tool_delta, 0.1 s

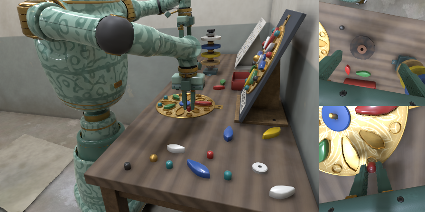R 83 345 753, 0 100 0, 94 0 -33, 17. L 122 167 1165, 1 100 0, 40 0 92, 110. Base. Camera 388, -3 41 91, 100 8 0

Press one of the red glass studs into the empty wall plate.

R500500504500500500491 B500500500
